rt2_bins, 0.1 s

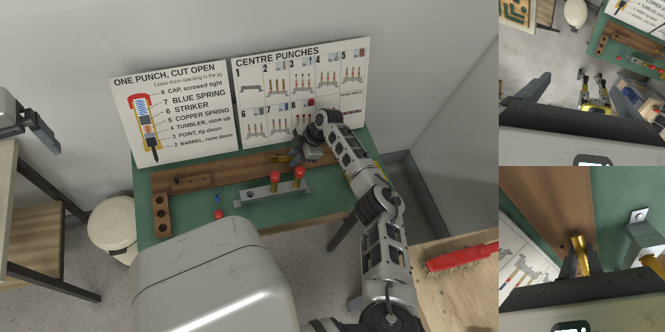R 574 -302 34, 5 40 -92, -99 11 0, 19. L 472 254 540, 0 0 -100, 0 -100 0, 110. Base. Camera 102 -10 1024, 44 -14 -89, -31 -95 0

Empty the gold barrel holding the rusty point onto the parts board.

0 128 128 129 132 127 128 255 128 128 128 128 128 128 0 128 128 128
